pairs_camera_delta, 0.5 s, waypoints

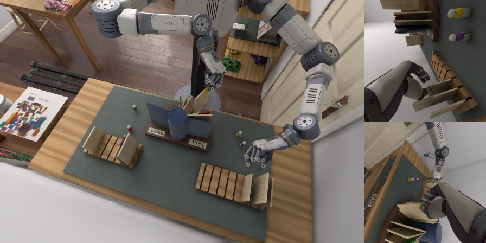R 113 -146 733, -22 74 64, 79 52 -32, 0, tips 15 39 124, 23 54 125, 6 54 126, -10 43 56, -22 42 51. L 275 170 672, -27 94 19, 94 30 -15, 16, tips 15 -31 124, 23 -62 125, 6 -62 125, -10 -40 66, -21 -39 59. Base. Camera 1678, -1 -45 -89

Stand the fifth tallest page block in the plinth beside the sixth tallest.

R: position x=-16 y=+17 z=+21 rotation rx=+0.0 ry=+1.0 rz=+1.7 thumb thumb_x=+0 thumb_y=+17 thumb_z=-6 index index_x=-1 index_y=-7 index_z=-3 middle middle_x=+0 middle_y=-8 middle_z=-4 ring ring_x=+0 ring_y=-1 ring_z=+1 little little_x=+0 little_y=+0 little_z=+0 | L: position x=-1 y=-1 z=+0 grip=-1 thumb thumb_x=+0 thumb_y=+0 thumb_z=+0 index index_x=+0 index_y=+0 index_z=+0 middle middle_x=+0 middle_y=+0 middle_z=+0 ring ring_x=+0 ring_y=+0 ring_z=+0 little little_x=+0 little_y=+0 little_z=+0 | base forward=+0 left=+0 turn_left=+0.0
